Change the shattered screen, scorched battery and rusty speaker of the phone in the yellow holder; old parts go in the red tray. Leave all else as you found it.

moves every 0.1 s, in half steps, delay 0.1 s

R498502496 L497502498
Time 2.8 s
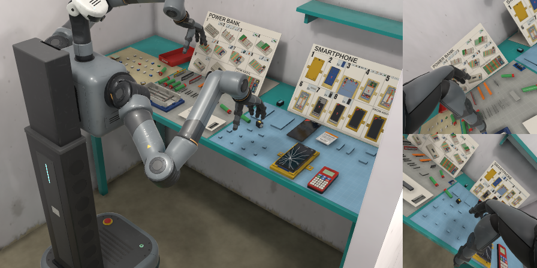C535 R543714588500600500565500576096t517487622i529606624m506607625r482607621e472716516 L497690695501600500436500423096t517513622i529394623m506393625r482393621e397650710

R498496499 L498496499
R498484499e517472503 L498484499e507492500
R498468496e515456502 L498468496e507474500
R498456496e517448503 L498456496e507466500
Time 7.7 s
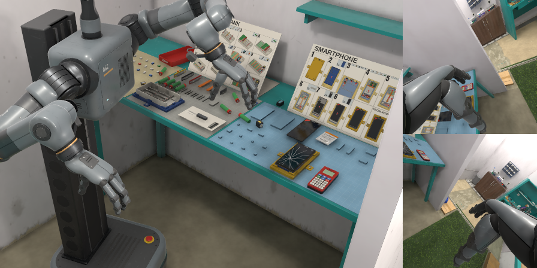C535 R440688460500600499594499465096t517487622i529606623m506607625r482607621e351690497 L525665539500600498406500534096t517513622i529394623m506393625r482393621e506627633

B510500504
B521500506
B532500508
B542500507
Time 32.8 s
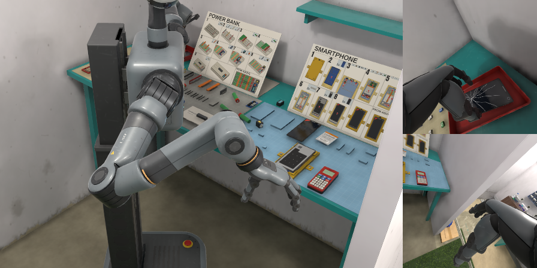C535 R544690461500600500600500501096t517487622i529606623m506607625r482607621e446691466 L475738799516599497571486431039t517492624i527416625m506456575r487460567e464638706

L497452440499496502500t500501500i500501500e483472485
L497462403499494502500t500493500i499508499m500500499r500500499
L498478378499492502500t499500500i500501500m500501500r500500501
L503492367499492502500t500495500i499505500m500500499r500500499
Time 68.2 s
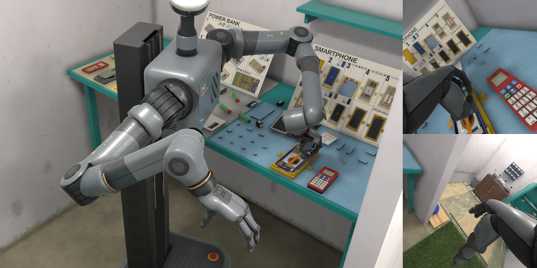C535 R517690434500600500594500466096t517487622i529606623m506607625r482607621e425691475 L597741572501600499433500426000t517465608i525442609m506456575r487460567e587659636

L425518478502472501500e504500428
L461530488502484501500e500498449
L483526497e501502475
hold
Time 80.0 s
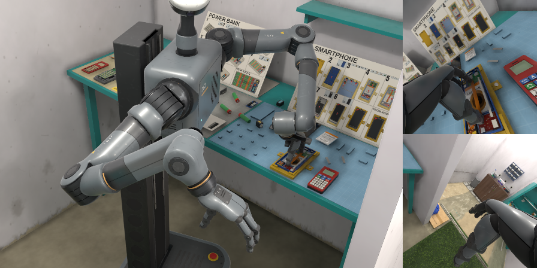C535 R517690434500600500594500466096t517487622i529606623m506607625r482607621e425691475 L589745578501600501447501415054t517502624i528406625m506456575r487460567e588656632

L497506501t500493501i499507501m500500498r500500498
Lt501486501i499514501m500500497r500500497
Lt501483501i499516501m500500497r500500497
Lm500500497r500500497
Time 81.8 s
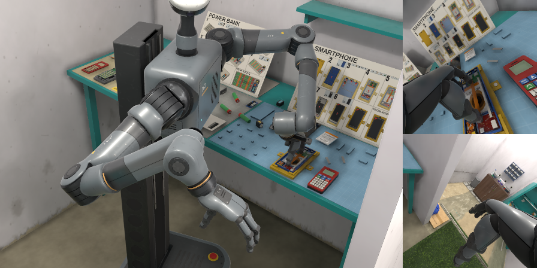C535 R517690434500600500594500466096t517487622i529606623m506607625r482607621e425691475 L589745579501600501447501415050t515499624i528409626m506455564r487458557e588655632

hold
L497496501
hold
L496496500
hold
L497500501
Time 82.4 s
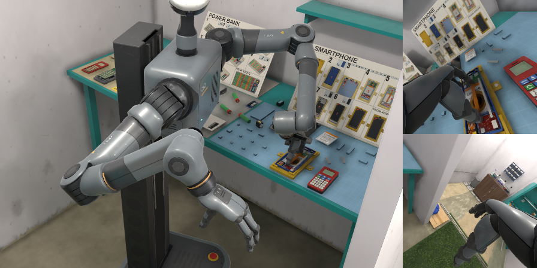C535 R517690434500600500594500466096t517487622i529606623m506607625r482607621e425691475 L589744579501600501447501415050t515499624i528409626m506455564r487458557e588655632

L497500501
hold
hold
L507486497t503472499i498526498r500499499
L522472490t503477500i498522499
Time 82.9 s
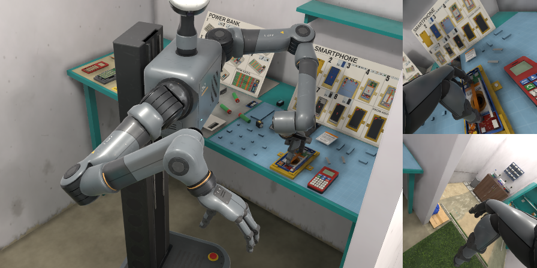C535 R517690434500600500594500466096t517487622i529606623m506607625r482607621e424691475 L590743578501600501447501415050t514499624i528409626m506455564r486458557e588654632

L553478478t503481501i499518500
L580494468t503483501i499516500
L598502461t503485501i499514500
L606502456499500502500t502487500i499513500
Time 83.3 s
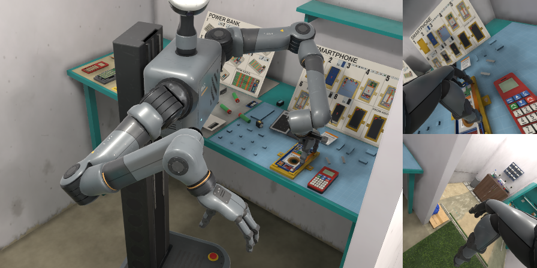C535 R517690434500600500594500466096t517487622i529606623m506607625r482607621e424691475 L603740573501600501447501415050t515499624i528409626m506455564r486457556e588653631

L608502455i499512500
L605504458t502488501i499511501
L594514463t502489501
L577526469i499510500
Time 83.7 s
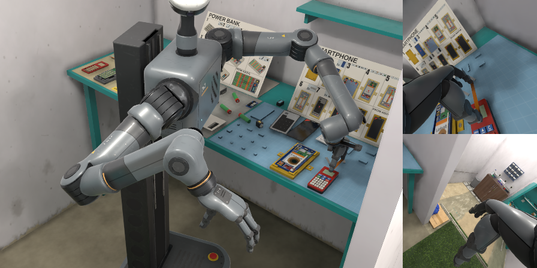C535 R517690434500600500594500466096t517487622i529606623m506607625r482607621e424691475 L626741564499600501448500415050t515498624i528409626m506455564r486457556e588655622

L544536482
L515540495
L500532500
L496518502
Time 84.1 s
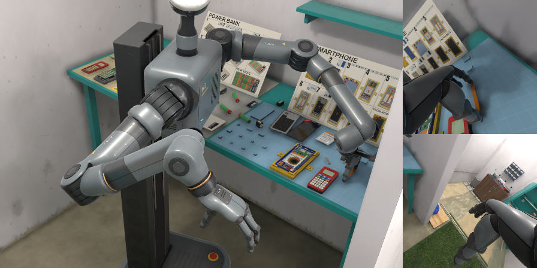C535 R517690434500600500594500466096t517487622i529606623m506607625r482607621e424691475 L635748561500600501447501415050t516499624i528409626m506455564r486457556e588661613

L496510502500500500500
L496508502
hold
hold
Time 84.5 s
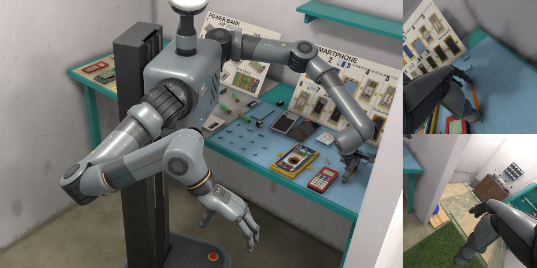C535 R517690434500600500594500466096t517487622i529606623m506607625r482607621e424691475 L635749561500600500448500415050t516499624i528409626m506455564r486457556e587662613

hold
L497502501500500500500
hold
hold
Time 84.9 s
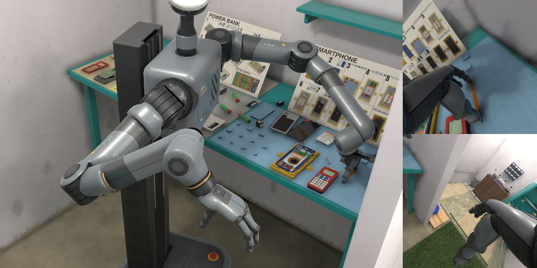C535 R517690434500600500594500466096t517487622i529606623m506607625r482607621e424691475 L635749561500600500448500415050t516499624i528409626m506455564r486457556e587662613

hold
L496500502
hold
hold
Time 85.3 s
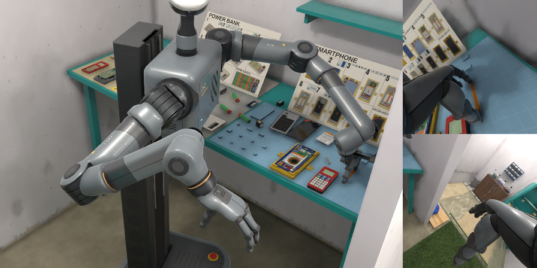C535 R517690434500600500594500466096t517487622i529606623m506607625r482607621e424691475 L635749561500600500447500415050t516499624i528409626m506455564r486457556e587662613

hold
Lt501490501i499509501
Lt501495501i500504501m500501503r500501503
Lt501503500i500497500m500502507r500501505
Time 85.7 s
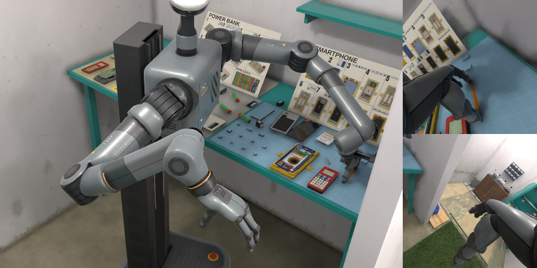C535 R517690434500600500594500466096t517487622i529606623m506607625r482607621e424691475 L635749561500600500448500415050t516498624i528409626m506456564r486457557e587662613

Lt501508499i501492499m500499508r500503507
Lt501509499i501491499m500500506r500501506
Lt501508499i501493499m500500505r500501505
Lt500503500r500500503
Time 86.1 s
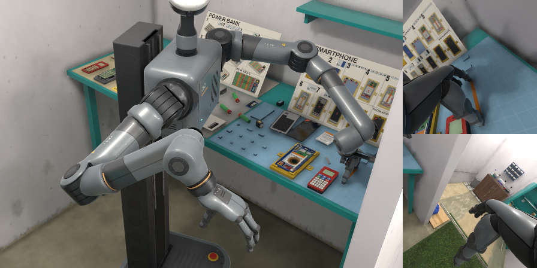C535 R517690434500600500594500466096t517487622i529606623m506607625r482607621e424691475 L635749561500600500448500415062t517507624i528401625m506456572r487459564e587662613

L496500500t500499500i500501500
L496500500501500498500r500500501
L496494500
L495488501
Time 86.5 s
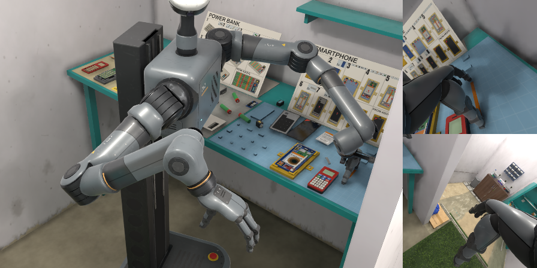C535 R517690434500600500594500466096t517487622i529606623m506607625r482607621e424691475 L635748561500600501447501415062t517507623i528401625m506457575r487460567e587662613

L496482502
L498482503
hold
L497496501
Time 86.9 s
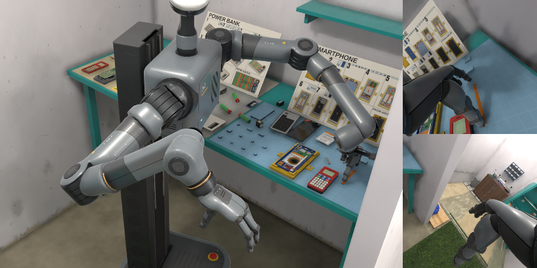C535 R517690434500600500594500466096t517487622i529606623m506607625r482607621e424691475 L635745561500600501448501415061t517506624i528401625m506457575r487460567e588660614

L496500500
hold
hold
L496498502i500501500
L488482504t500495500i500505500
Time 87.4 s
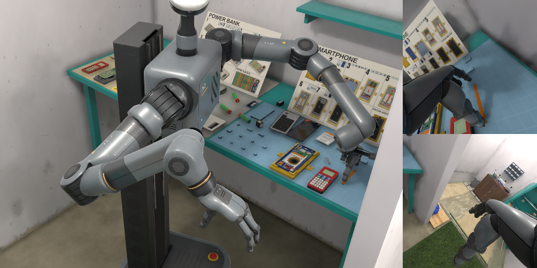C535 R517690434500600500594500466096t517487622i529606623m506607625r482607621e424691475 L635745561500600501448501415061t517506624i528401625m506457575r487460567e588660614

L473468510
L440476522t500496500i500505500
L408492533t500499500i500501500
L390500539t500494501i500506501m500500499r500500499
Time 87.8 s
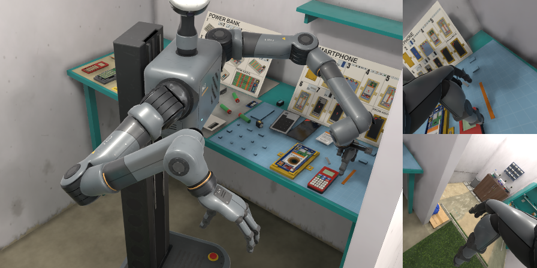C535 R517690434500600500594500466096t517487622i529606623m506607625r482607621e424691475 L629741563500600501447501415054t517501624i528406625m506457575r487460567e588656619

L384500542t500499500i500501500m500499500r500501500
L389500538500500500500t500495500i500505500m500500499r500500499
L398502534t500494500i500506500m500500498r500500498
L424506526t500497500i500503500r500499499
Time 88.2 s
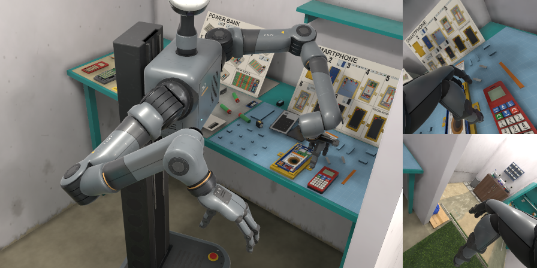C535 R517690434500600500594500466096t517487622i529606623m506607625r482607621e424691475 L605740571501600500447501415049t517498624i527410625m506456574r487460566e588653628

L450510517t500503500i501496500m500500501
L474508508t500508500i501491500r500500502
Lm500500502
hold
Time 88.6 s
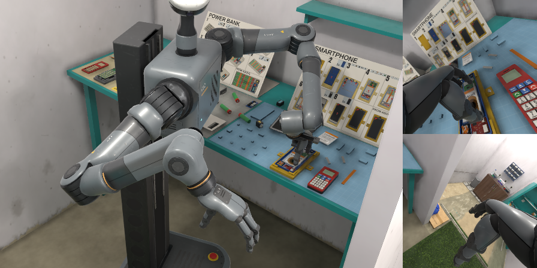C535 R517690434500600500594500466096t517487622i529606623m506607625r482607621e425691475 L594741575501600500447501415050t517499624i528409626m506456574r487459566e588654630

L497502501
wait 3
Lt500496500i500503500
Lt500491499i499509499
Lt500499500i500502500
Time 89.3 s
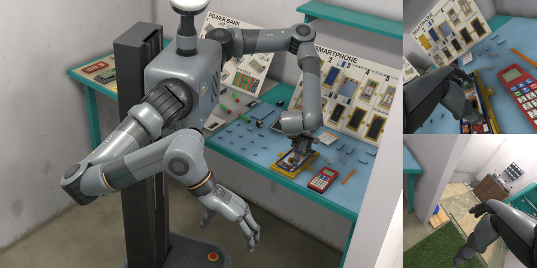C535 R517690434500600500594500466096t517487622i529606623m506607625r482607621e424691475 L594742575501600500447501415052t517500624i528408625m506456575r487460567e588654630

Lt500502500
Lt500498500i500502500
Lt500496500
Lt500491500i499509500m500500497r500500497
Lt500499500i500501500m500499500r500501500
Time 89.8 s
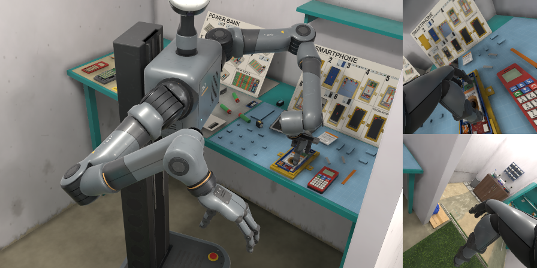C535 R517690434500600500594500466096t517487622i529606623m506607625r482607621e424691475 L594742575501600500447501415045t517496624i527412625m506456575r487460567e588654630

Lt500499500i500502500m500500501r500500501
Li500498500
Lt500507500i501492500
Lt500509500i501490500
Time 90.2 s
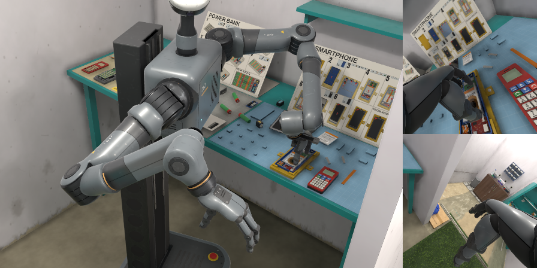C535 R517690434500600500594500466096t517487622i529606623m506607625r482607621e424691475 L594742575501600500447501415042t517494624i527415625m506456575r487460567e588654630

hold
hold
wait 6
L497508501
L497516501
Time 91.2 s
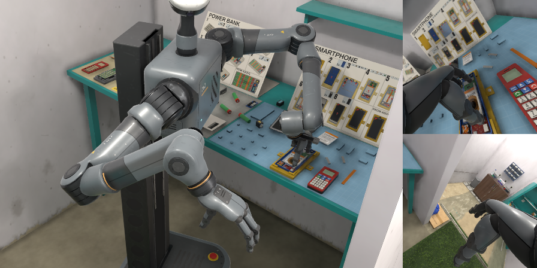C535 R517690434500600500594500466096t517487622i529606623m506607625r482607621e424691475 L594742575501600500447501415055t517502624i528406625m506456575r487460567e588654630

L497518501503502499500
L497514501
L497510501500500500500
L497506501
